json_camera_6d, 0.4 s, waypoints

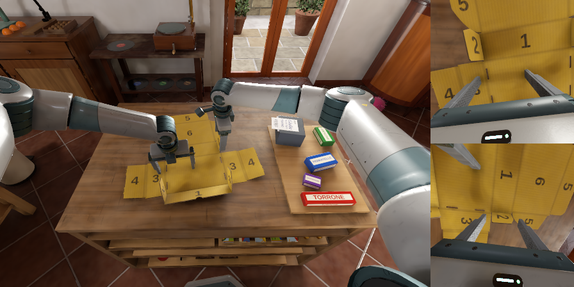R 21 -22 847, -2 55 84, -18 -82 54, 92. L -161 101 804, -2 55 84, 98 -14 12, 127. Base. Head -9 49. Camera 688, 0 -66 -75
{"right": {"position": [0.021, -0.022, 0.847], "rotation": [-0.984, 0.136, -0.113, -0.175, -0.825, 0.538], "gripper": 0.092}, "left": {"position": [-0.161, 0.101, 0.804], "rotation": [-0.179, -0.825, 0.535, 0.983, -0.137, 0.119], "gripper": 0.127}, "base": [0.000, 0.000, 0.000], "head": [-0.150, 0.851]}

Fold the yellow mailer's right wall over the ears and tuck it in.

{"right": {"position": [0.020, -0.009, 0.861], "rotation": [-0.984, 0.130, -0.120, -0.174, -0.825, 0.537], "gripper": 0.092}, "left": {"position": [-0.164, 0.114, 0.815], "rotation": [-0.174, -0.825, 0.538, 0.984, -0.130, 0.120], "gripper": 0.128}, "base": [0.000, 0.000, 0.000], "head": [-0.152, 0.850]}
